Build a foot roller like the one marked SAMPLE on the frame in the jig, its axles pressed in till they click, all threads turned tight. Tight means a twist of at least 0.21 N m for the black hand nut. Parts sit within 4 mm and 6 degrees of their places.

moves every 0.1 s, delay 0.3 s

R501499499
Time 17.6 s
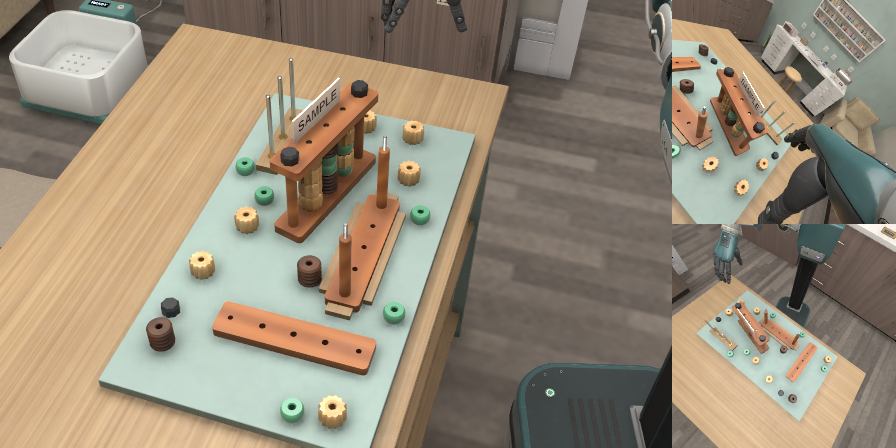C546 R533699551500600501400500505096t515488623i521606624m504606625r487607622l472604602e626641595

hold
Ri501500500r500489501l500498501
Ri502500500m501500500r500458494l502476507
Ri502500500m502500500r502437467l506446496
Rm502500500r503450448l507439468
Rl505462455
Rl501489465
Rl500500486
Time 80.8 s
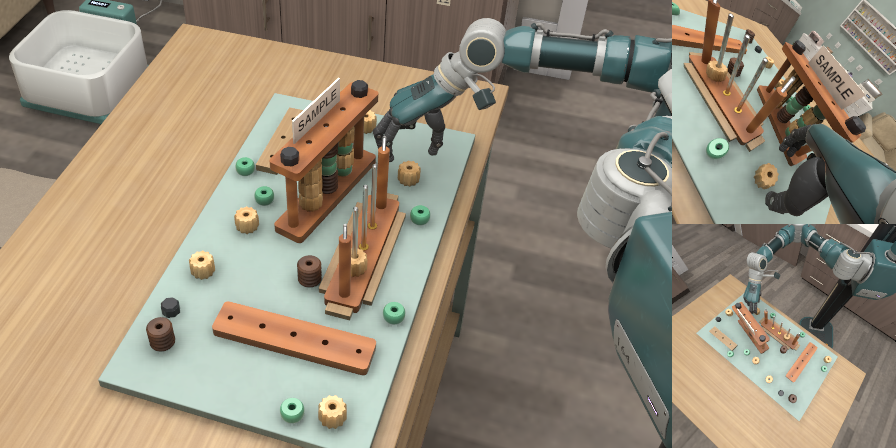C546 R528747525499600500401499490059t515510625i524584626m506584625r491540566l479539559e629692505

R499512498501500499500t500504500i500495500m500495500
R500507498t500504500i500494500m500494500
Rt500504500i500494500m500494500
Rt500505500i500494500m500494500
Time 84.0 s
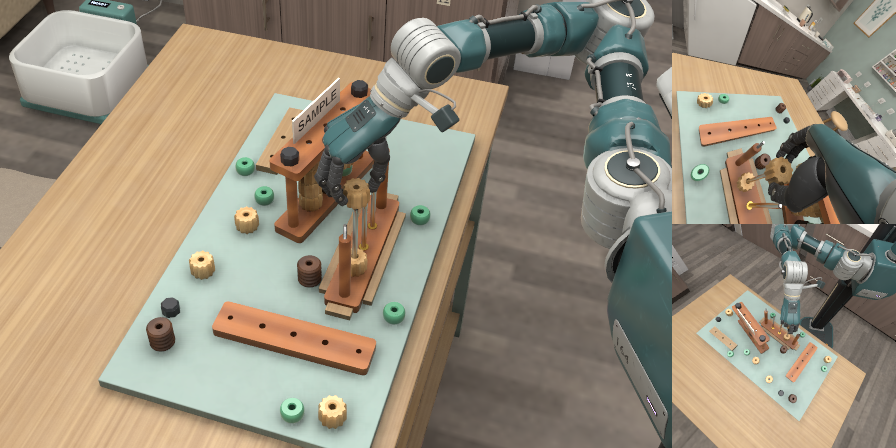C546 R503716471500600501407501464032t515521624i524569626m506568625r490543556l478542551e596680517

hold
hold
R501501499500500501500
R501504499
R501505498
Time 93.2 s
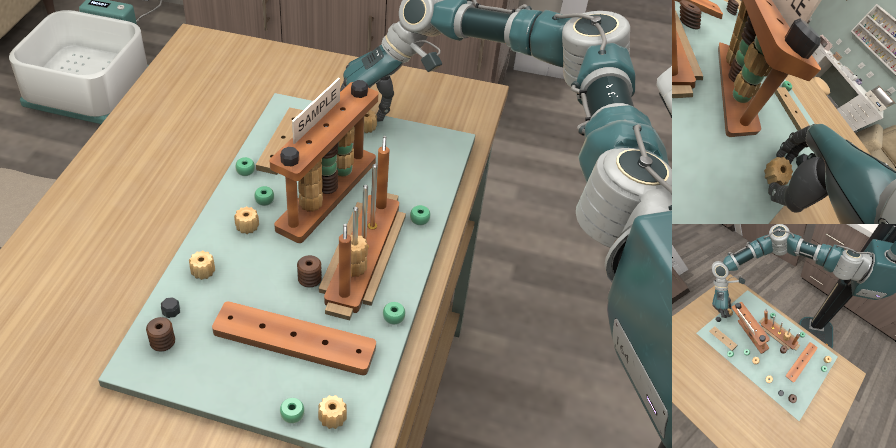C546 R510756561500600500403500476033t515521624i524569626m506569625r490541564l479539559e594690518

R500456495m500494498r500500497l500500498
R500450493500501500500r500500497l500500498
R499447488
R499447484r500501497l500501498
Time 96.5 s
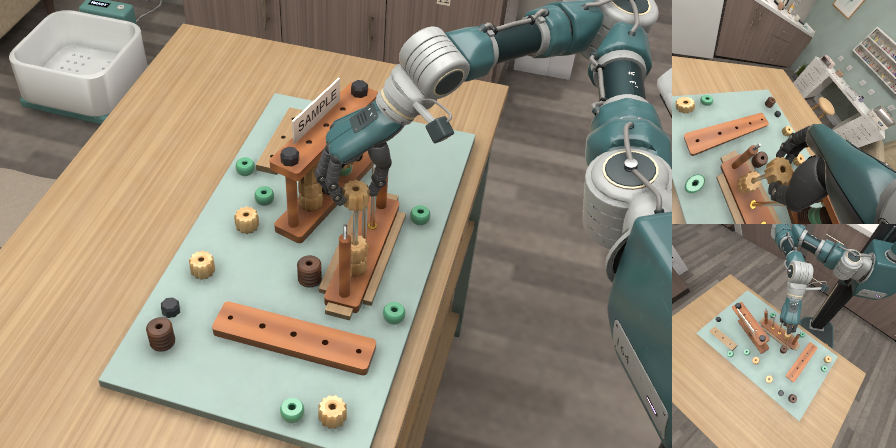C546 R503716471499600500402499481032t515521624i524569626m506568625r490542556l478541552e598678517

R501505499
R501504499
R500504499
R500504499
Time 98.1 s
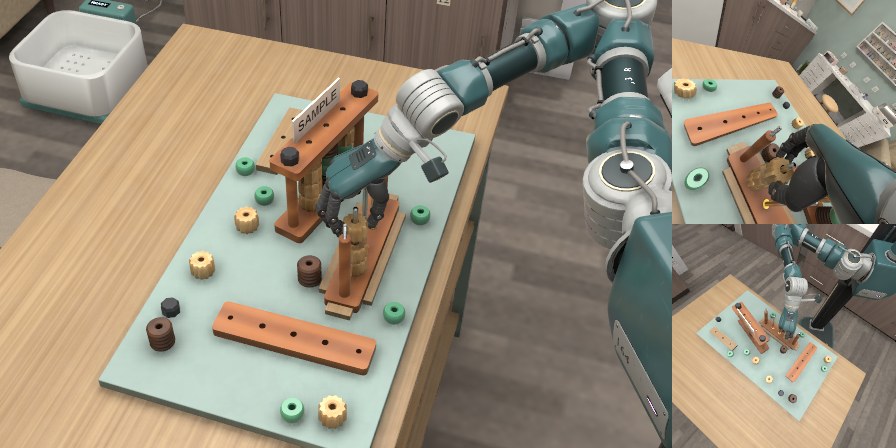C546 R503734471499600500402499481032t515521624i524569626m506569626r490543555l478542551e598676517

hold
Rt500506499i500497499m500497499
Rt500499500i500499500m500499500
Ri500501500m500501500
Rt500499500i500502500m500502500
Rt500499500i500503500m500503500
Rt500497500i500503500m500503500
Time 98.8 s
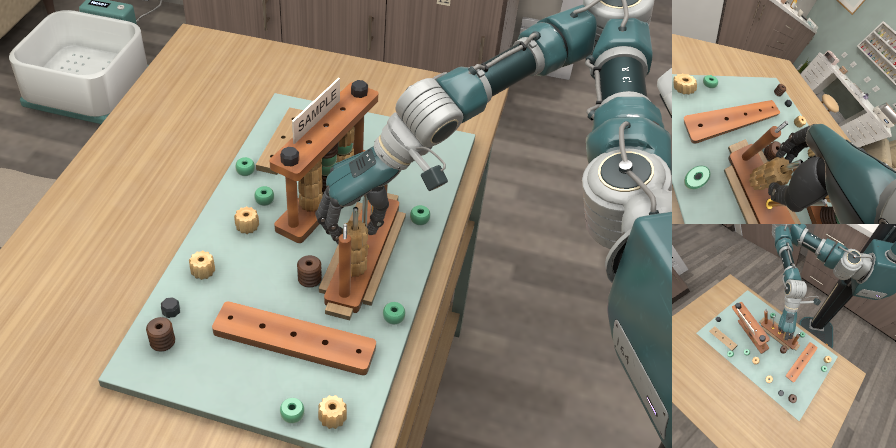C546 R503736471499600500402499481034t515520625i524569626m506569626r490543555l478542551e597676517

Rt500494500i500507500m500507500r500499504l501498502
Rt500497500l500499502
Ri500504499m500504499r500498507l500499504
Rt500501499i500501499r500499504l500499503
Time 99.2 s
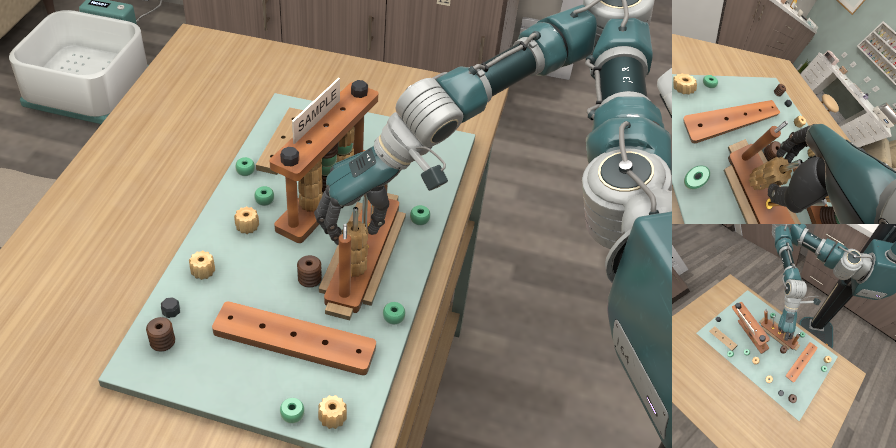C546 R503736471499600500402499481039t515518625i524572626m506572626r490543555l478542551e597676517

R500497499t500501500l501497504
R501493499r500500502l501498503
R501489499r500500502l501499503e502502499
R501487498r500500502e503504500
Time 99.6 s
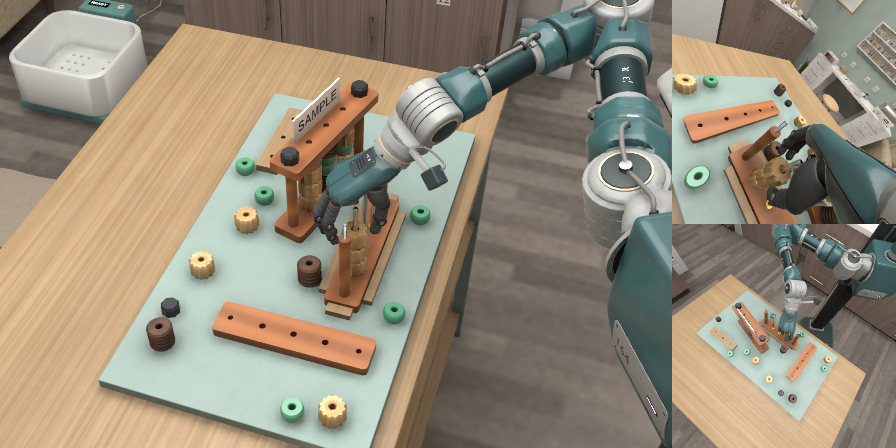C546 R503736471499600500402499481047t515515624i524578625m506578625r490541562l478540555e597676517

R500490498i500499500r500500502
R500495499l500501501
hold
hold
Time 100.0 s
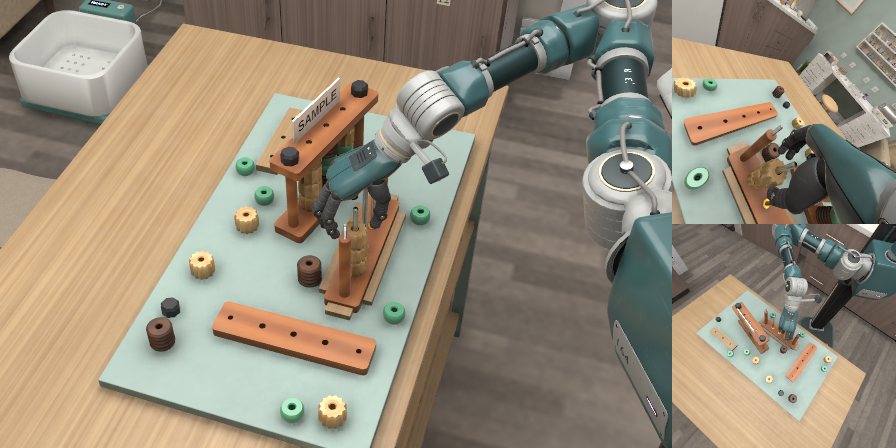C546 R503733471499600500402499481047t515516625i524578625m506578625r490541564l479538558e598677517

R499487499t500494500i500506500m500506500
R497473499500501500500i500507500
R489462499m500505500
R478462499500502500500
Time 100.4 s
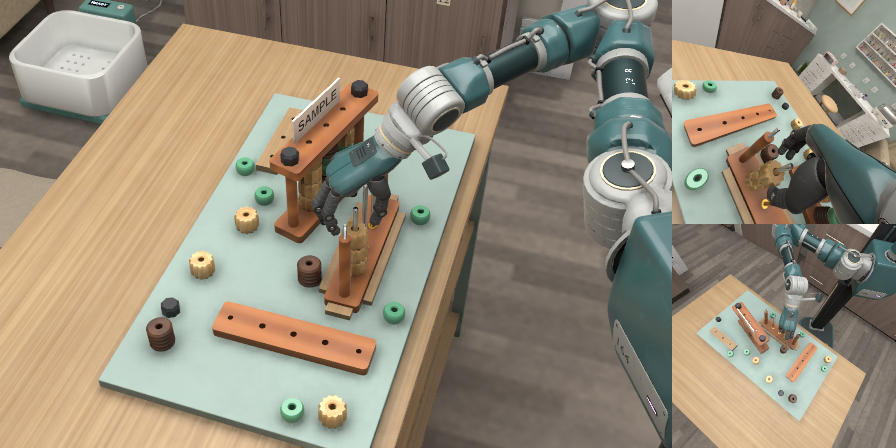C546 R503731471499600500402499481046t515516625i524577625m506578625r490540566l479539559e598677517

R463476500t500499500
R451495501500502499500
R447512501500502500500
R449523501500502500500
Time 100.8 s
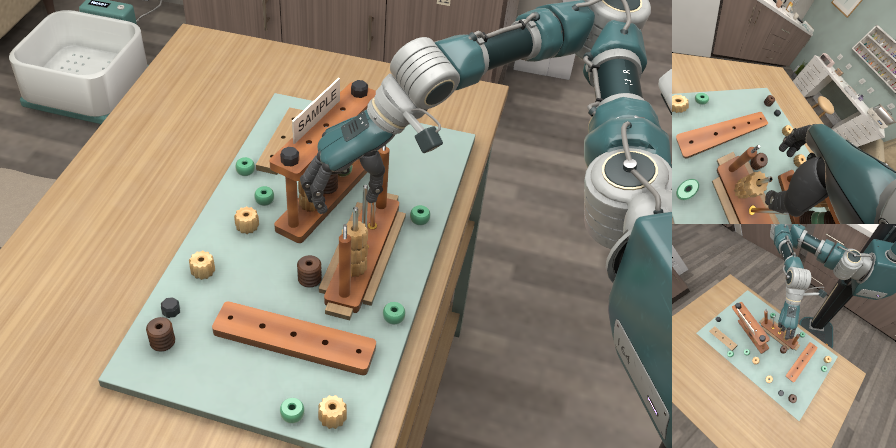C546 R498718471499600500402499482058t515510625i524584625m506584625r490540566l479539559e593678518

R453530501501502501500
R454532501501502501500
R454533502501503501500
R455533502
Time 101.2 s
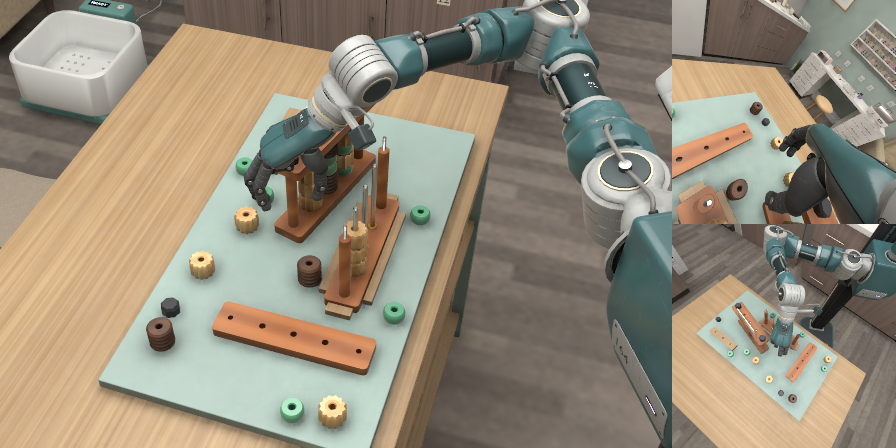C546 R477721472500600500401500485059t515510625i524584625m506584625r490540566l479539559e572682517

R458531501500502501500
R463528501500502501500
R469523501e475510488
R477517501501501501500e481506490
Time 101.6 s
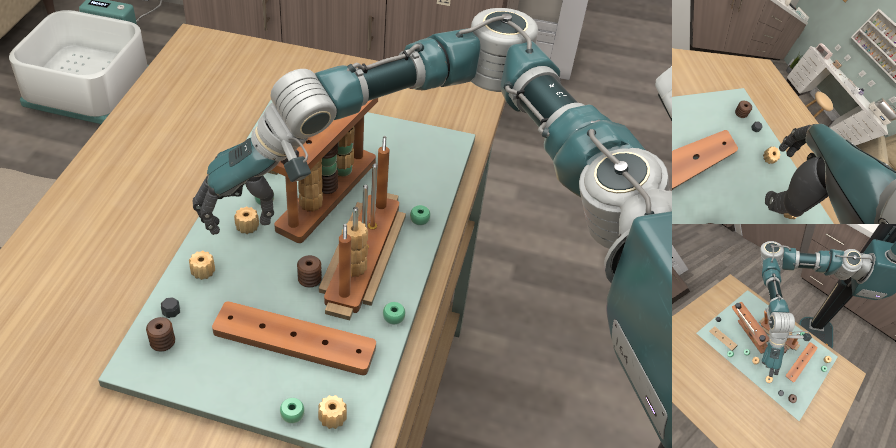C546 R458734473500600500401500488059t515510625i524584625m506584625r490540566l479539559e555688513

R488509501
R497503501
R501500500
hold
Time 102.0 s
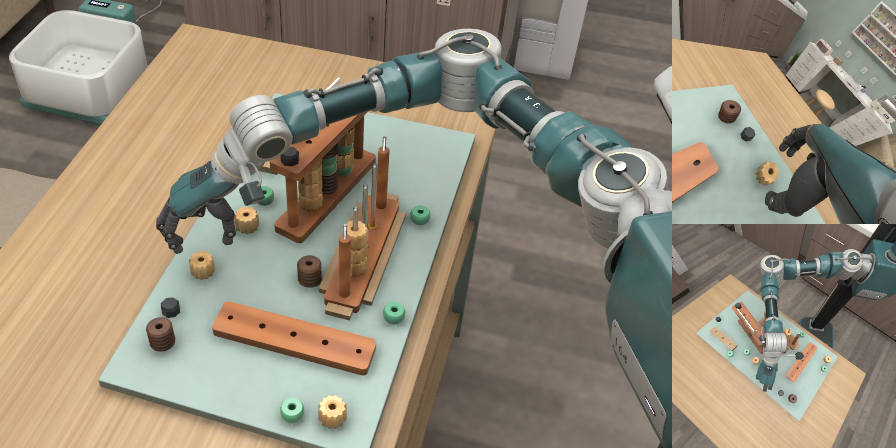C546 R444744473500600500401500490059t515510625i524584625m506584625r490540566l479539559e544692508

hold
R501509499t500503500i500497500m500497500
R501518500t500505500i500494500m500495500
R501522500
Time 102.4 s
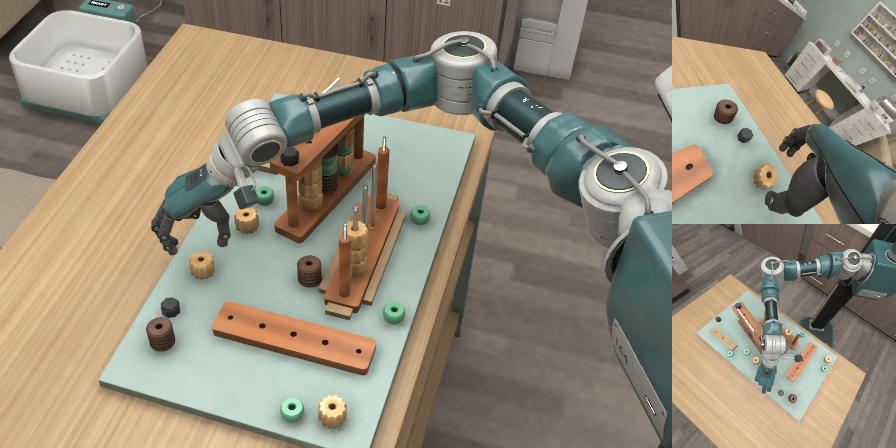C546 R443745474500600501401500490059t515510625i524584625m506584625r490540566l479539559e544692508

R501519500t500504500i500495500m500495500
R502515499t500504500i500495500m500495500
R502511499501500501500t500504500i500495500m500495500
R502506499t500504500i500495500m500495500
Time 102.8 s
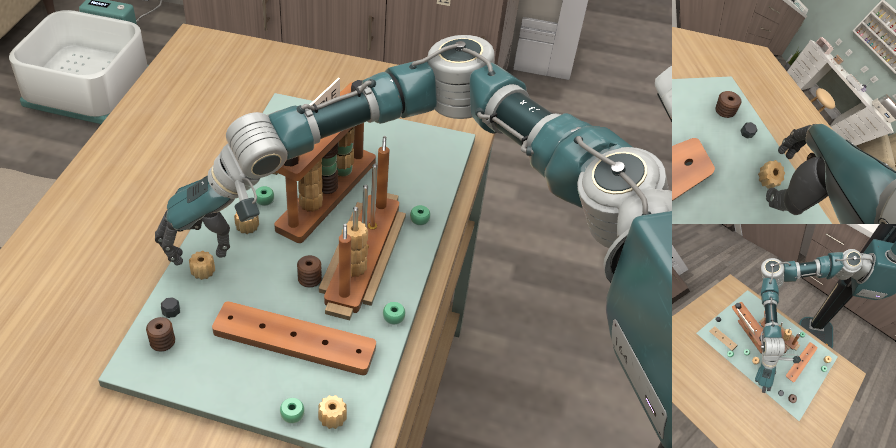C546 R442752474500600501401500490050t515514625i524578625m506579625r490540566l479539559e543694507

Rt500504500i500496500m500495500
Rt500505500i500496500m500495500
Rt500505500i500496500m500495500
Rt500500499i499500500m500495500
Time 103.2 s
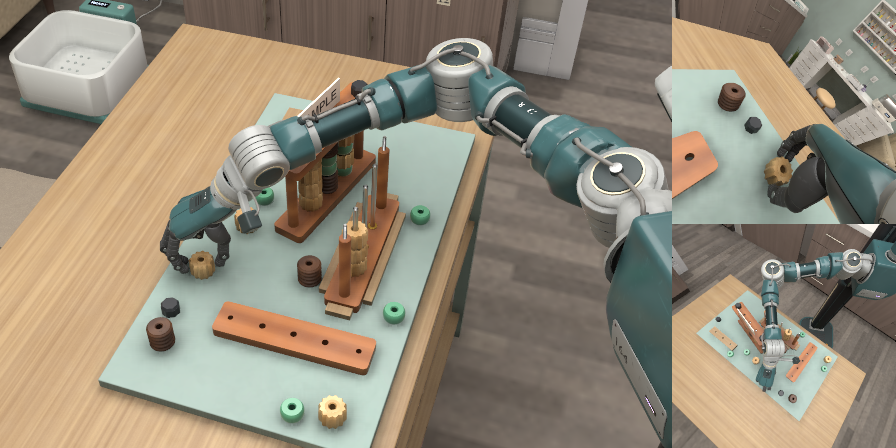C546 R443756474499600501401499490039t515518625i524572625m506573625r490540566l479539559e543695507

R501497500t500504499i499499500m500499500
R501490499t500510498i499497499m500498499r500500498l500500498
R502482499r500500497l501500497
R506474499i500496499m500496498
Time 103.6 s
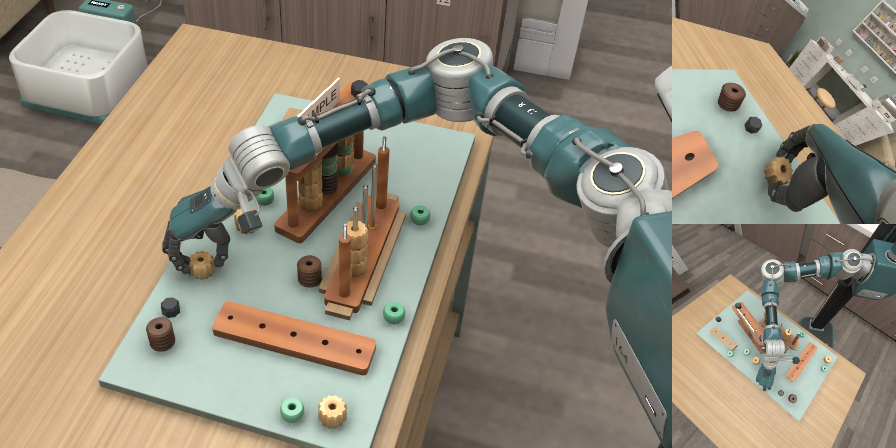C546 R443756474499600501401499490035t515519625i524570625m506569626r490540566l479539559e543695507

R512469499500499500500t501508499i500495499r500500497l501501497
R522466498500498500500r500500497
R532467498500498500500t501509499l500500498
R540469497r500500497l500500498
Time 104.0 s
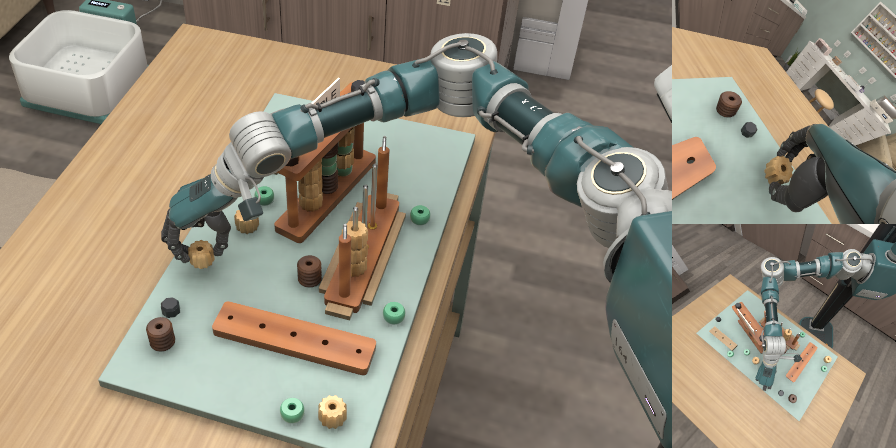C546 R444748474499600501401499490033t515522624i524570625m506570625r490540563l479539556e544694508

R545473497500498499500t501511498i499495499m500495499l500500498
R547474497500498499500t501512497i499494499r500501497l500501498
R548475497499498499500l500501498
R548475497499498500500t501511498m500494498r500501498e542488509
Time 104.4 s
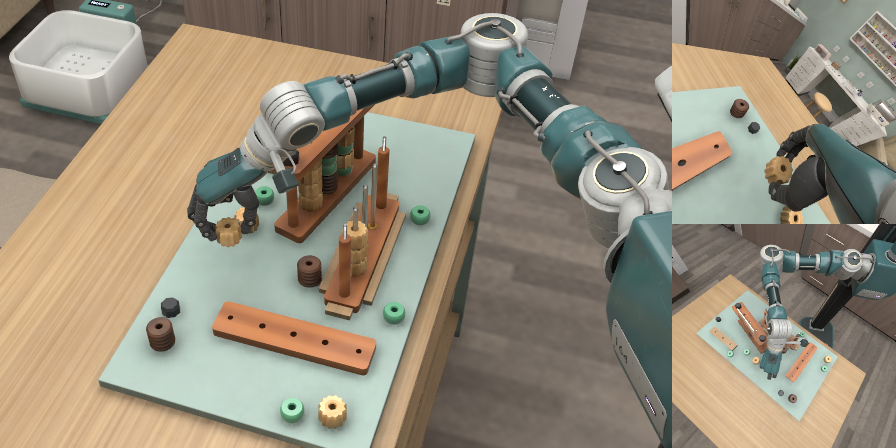C546 R458736473499600501401499488033t515522625i524570625m506569625r490540559l479540553e554688513

R548475497500498500500
R548475496500498499500
R547475496500498499500r499501499l500501500
R544477497500498499500
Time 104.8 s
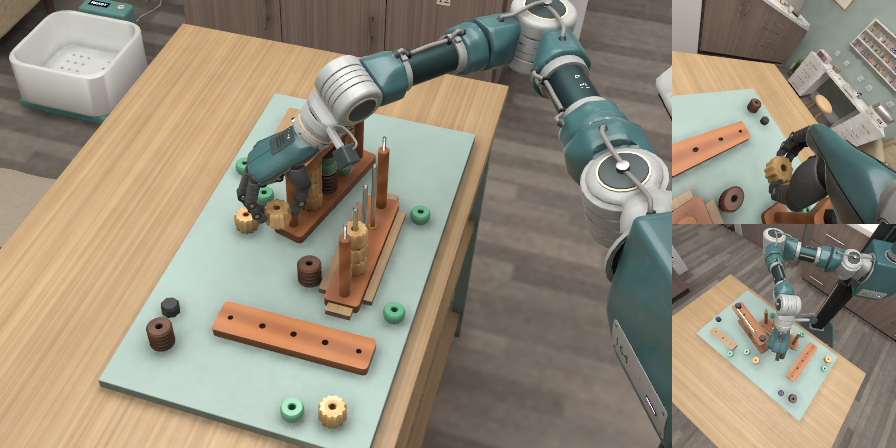C546 R477725472498600501401498485033t515522624i524570625m507569625r490541557l478541551e571682517

R539482498499498499500
R530492498499498499500
R521501498e522500497
R511504498
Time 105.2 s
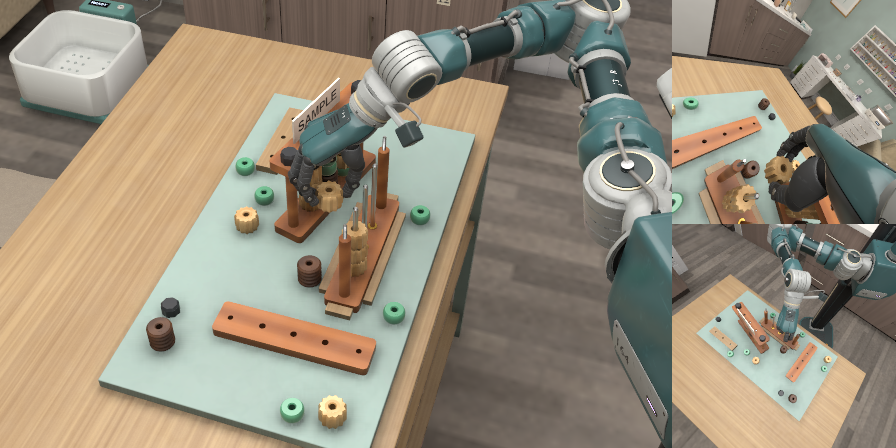C546 R496716472499600501402499482033t515522624i524570625m507569625r490542556l478542551e588678518

hold
hold
hold
hold
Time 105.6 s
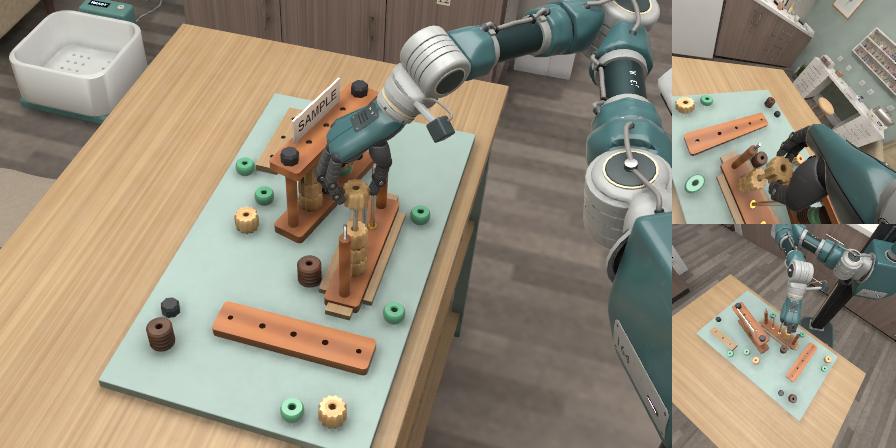C546 R503716471499600500402499481033t515522624i524570625m507569625r489542556l478542551e598678517

hold
R501502499
R501504499
R501506499
R501505499
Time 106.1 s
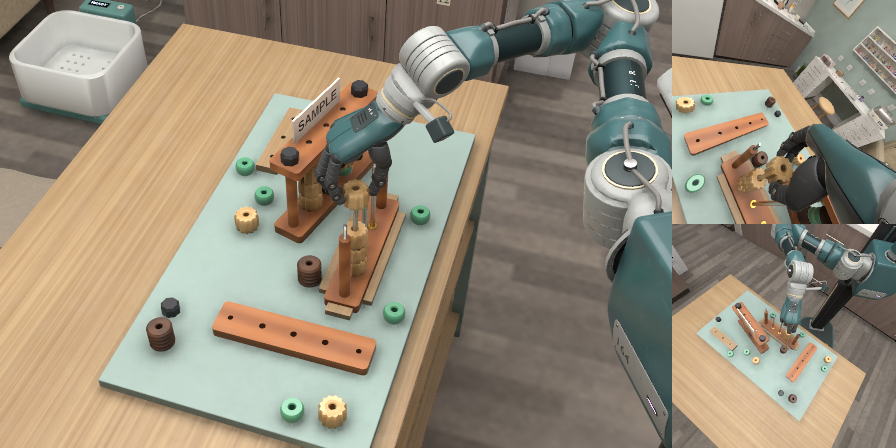C546 R503716471499600500402500481033t515522624i524570625m507569625r489542556l478542551e598678517

R500505499
R500505499
R500506499
R501505499
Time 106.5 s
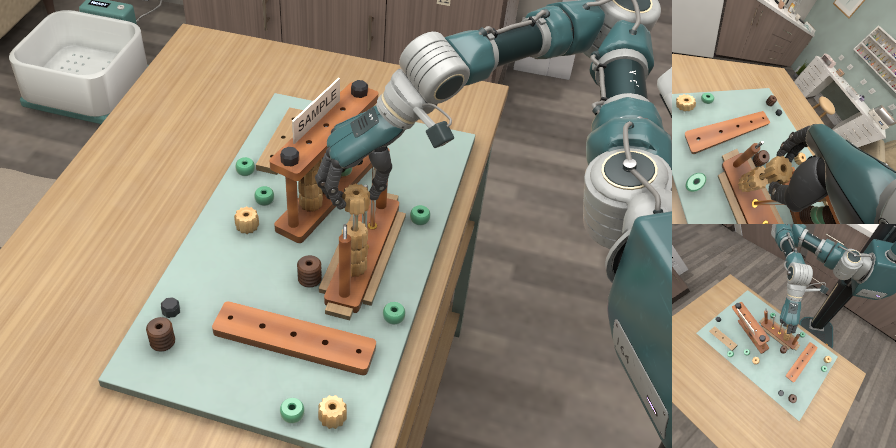C546 R503718471499600500402500481033t515522624i524570625m507569625r489542556l478542551e598677517

hold
hold
R500500499
hold
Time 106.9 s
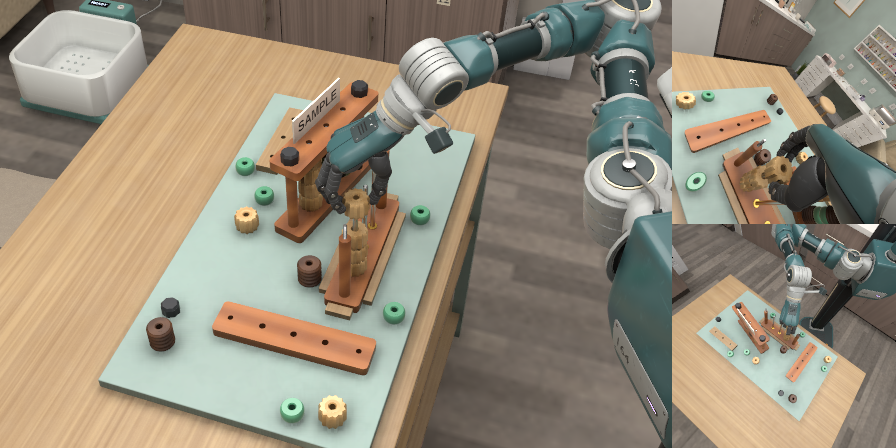C546 R503721471500600500402500481033t515522624i524570625m507569625r489542556l478542551e599677517

R500501499
R501509499
R501518499
R501521499500499500500
R500517499
R500509499
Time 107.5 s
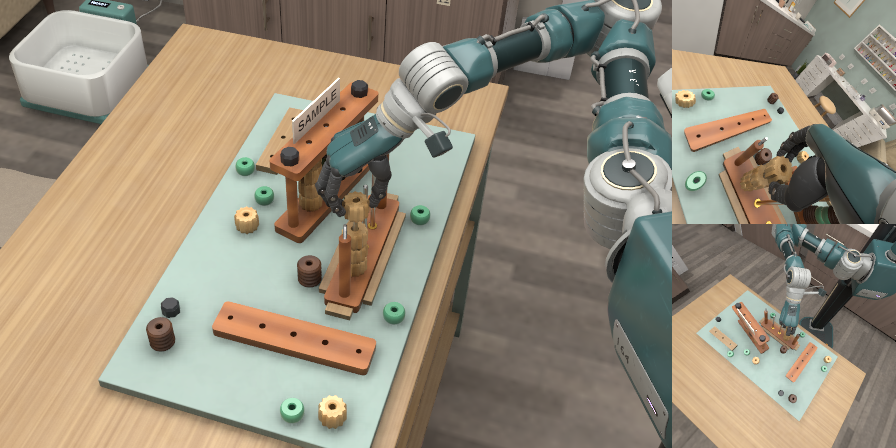C546 R503723471500600500402500481033t515522624i524570625m507569625r489542556l478542551e599677517

hold
R501500498
hold
Rt501509498i499496499m500496498r500501500
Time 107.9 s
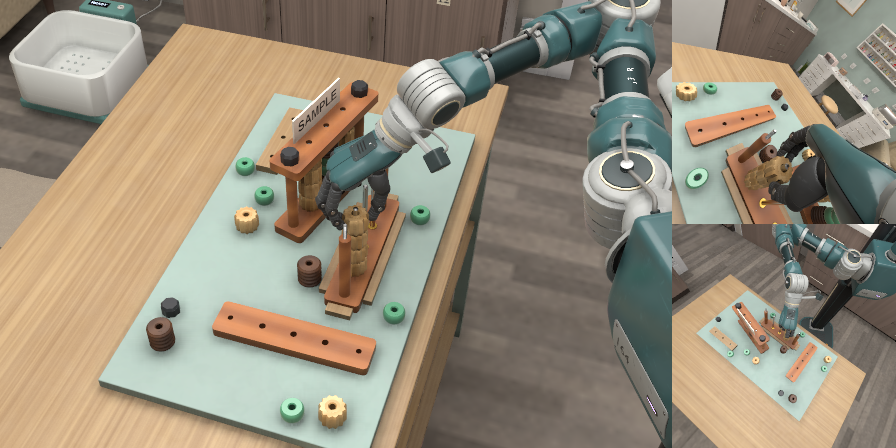C546 R503729471500600500402500480033t516522624i524570625m507569625r489542556l478542551e599676517

Rt500503500i500498500m500499500r500501500
Rt500499500i500501500m500501500r500499500
Rt500499500i500501500m500501500r500499500
Rt500498500i500502500m500502500
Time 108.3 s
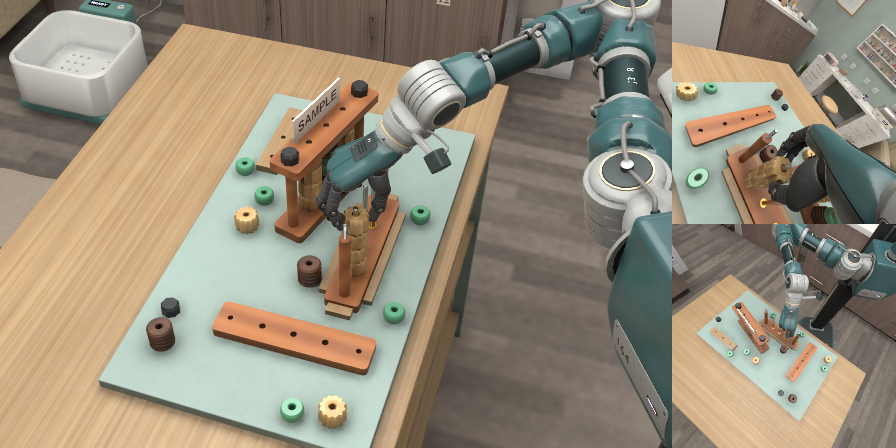C546 R503729471499600500402500480033t516522624i524570625m507569625r490543556l478542551e599676517

Rt500498500i500503500m500503500
Rt500495500i500506500m500507500r500500501l500499501
Rt500491500i500510500m500511500r500499504l500500503
Rl500499504
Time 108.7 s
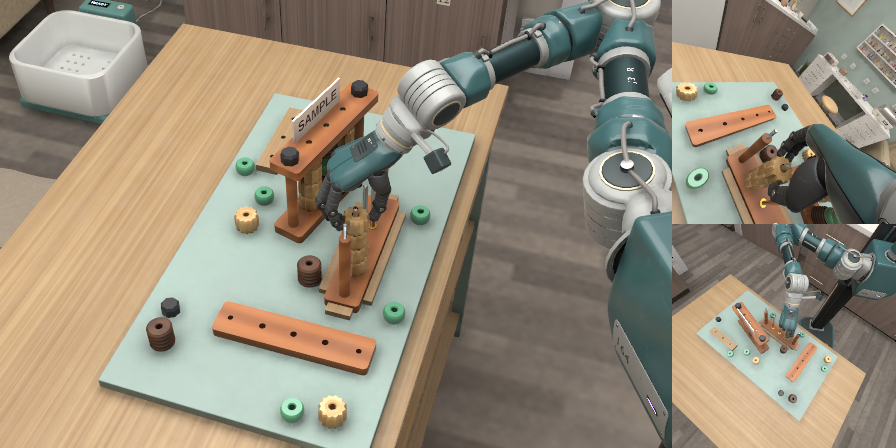C546 R503729471499600500402500480037t515519625i524572625m507571625r490542556l478542551e599676517

Rr500499507l501497504
Rl501498504
Rr500500504
R500498499r500500502
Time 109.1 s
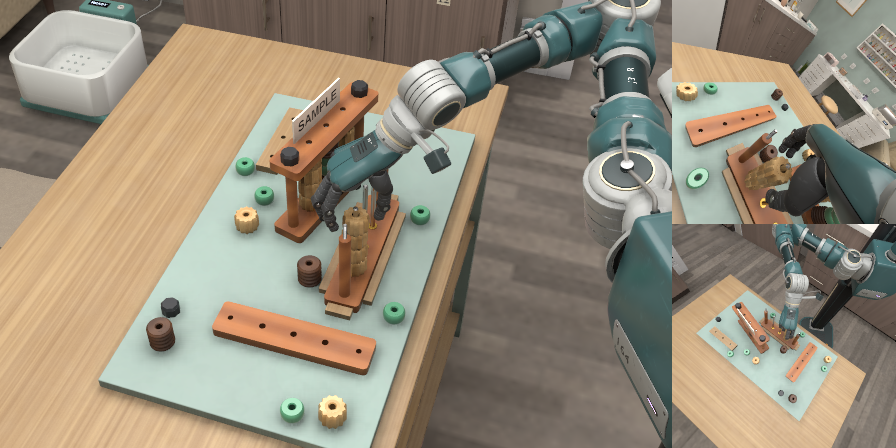C546 R503729471499600500402500480056t515511625i524582625m507582625r490541560l478541555e599676517

R500488499l500500502
R500477499r500500501
R496471498501496500500e495507502
R492472498500492500500e488508502
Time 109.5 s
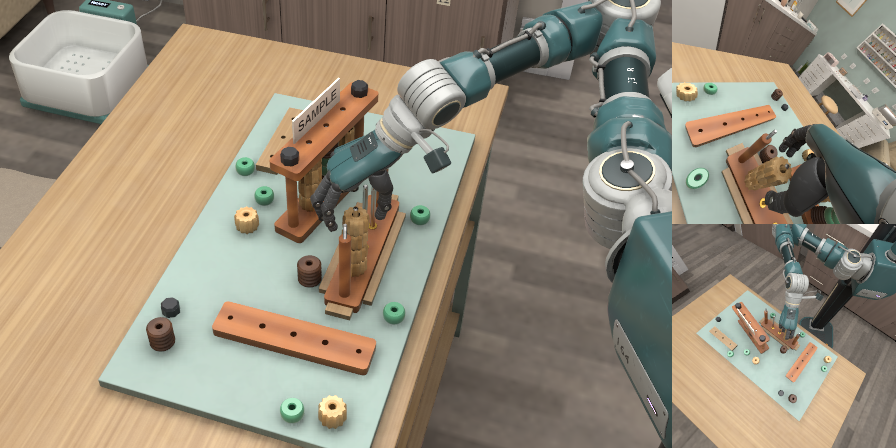C546 R503729471500600500402500480057t515510625i524582625m507583625r490540565l478539558e599676517

R486479497500487500500l501500500
R483488497500484500500
R481497496500482500500
R481502497500482500500
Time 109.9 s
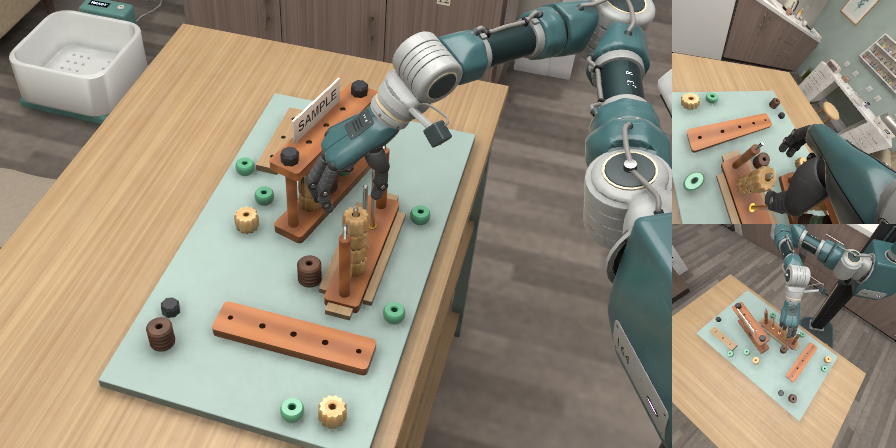C546 R501718471499600501404499473057t515510625i524582625m507583625r490540566l478539559e596678517

R483506497500482500500
R485510497500482500500
R488514497500482500500
R490517498500482501500
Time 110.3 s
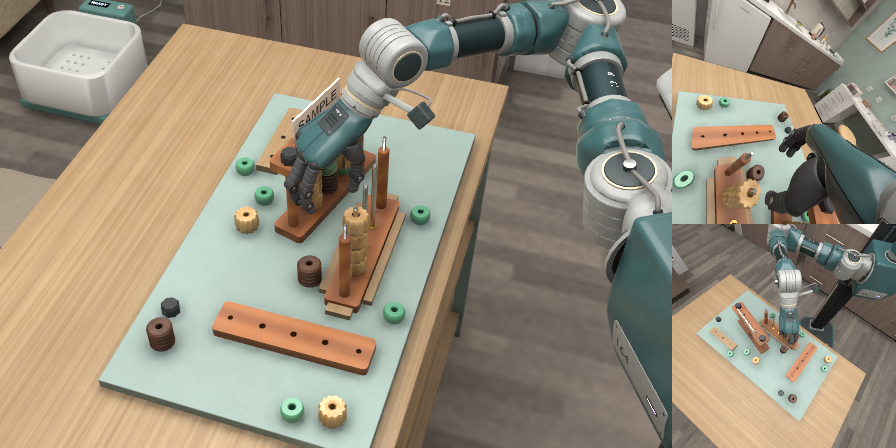C546 R493717470500600501414500449057t515510625i524583625m507583625r490540566l479539559e587680518

R492522498500484501500
R494527498500487500500
R495534498500492500500
R496537499
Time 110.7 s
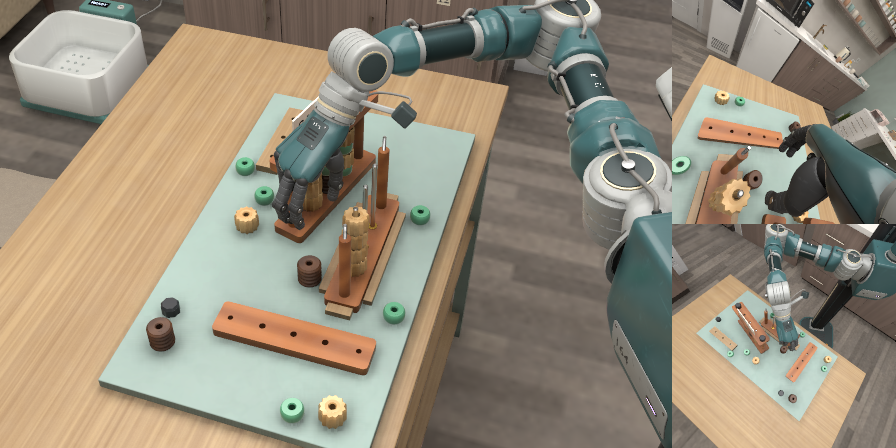C546 R488723469499600500430500429057t515510625i524583625m507583625r490540566l479539559e579681518

R499534499
R501526499
R501515499
hold
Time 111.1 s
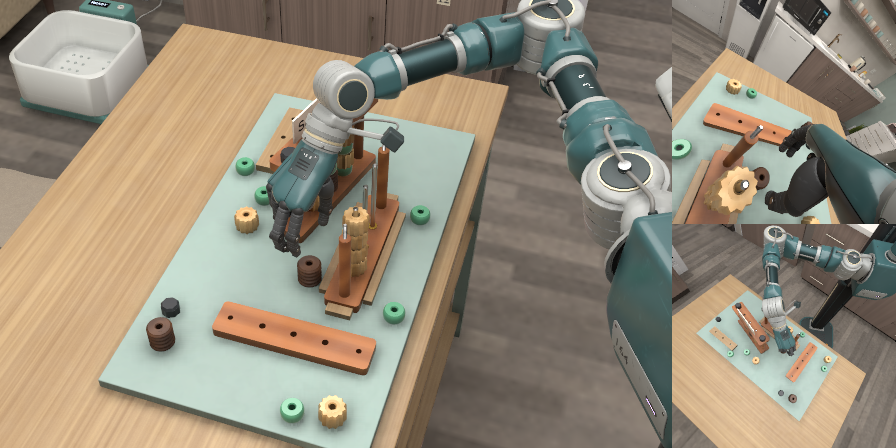C546 R485737469500600500437500422057t515510625i524583625m507583625r490540566l479539559e574682518

hold
hold
hold
hold
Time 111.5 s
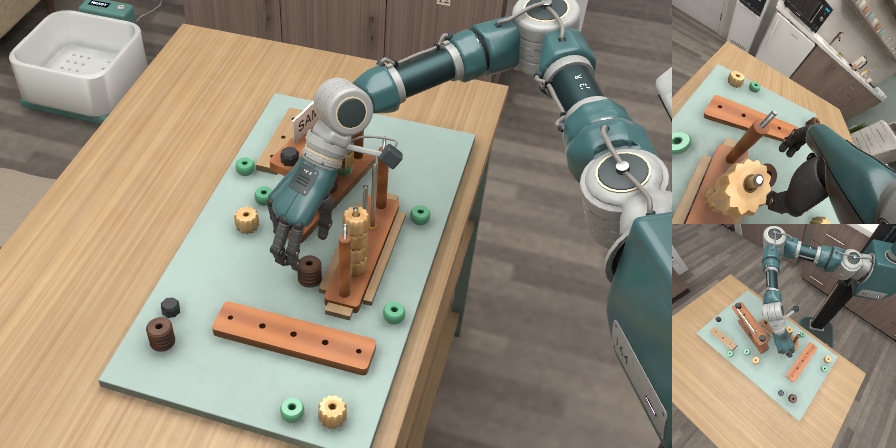C546 R485743469499600500437500422057t515510625i524583625m507583625r490540566l479539559e573682518

R502498499
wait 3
R502510499t500503500i500497500m500497500
R502519499t500505500i500495500m500495500
R502522499501501500500i500495500
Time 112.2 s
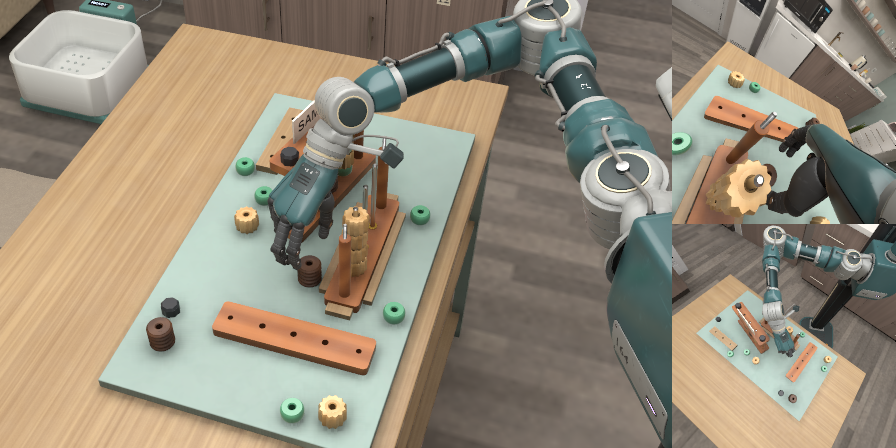C546 R485742469499600500437500422057t515510625i524583625m507583625r490540566l479539559e574682518

R501519499t500505500i500495500m500495500
R501515498500500500500t500504500i500495500m500495500
R501511499t499504500i500495500m500495500
R502506499t499504500i500495500m500495500
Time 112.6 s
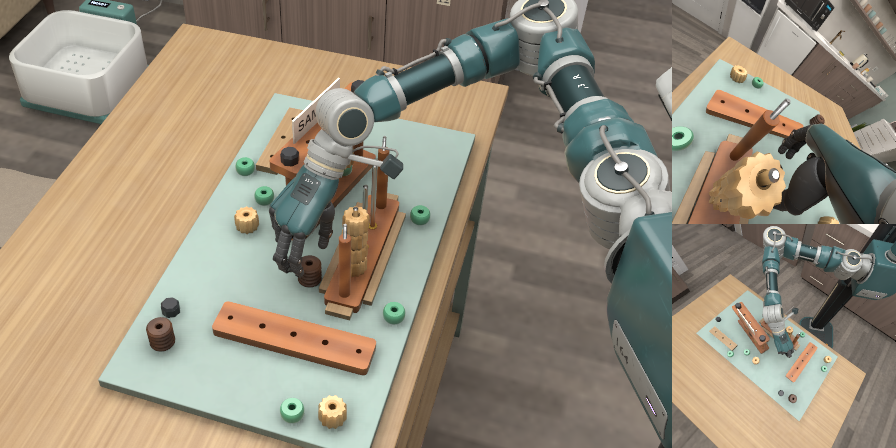C546 R486749469499600501437500423049t515514625i524578625m507579625r490540566l479539559e573683518

Rt500504500i500495500m500495500
R501499499t500505500i500495500m500495500
Rt500505500i500495500m500495500
Rt500500499i500495500m499500500
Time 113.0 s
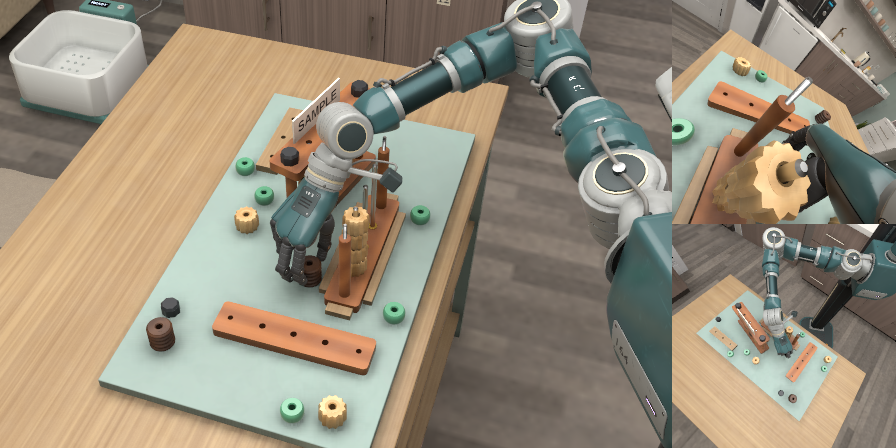C546 R486754469500600501437500422039t515519625i524572625m507573625r490540566l479539559e572683517

R501498499t500504499i500498499m500498499
R501491499t501509498i499497499m500497499r500500498l500500498
R501481499t501514497i499496498m500495498r500500497
R502471499t501512498i499495499l501500497
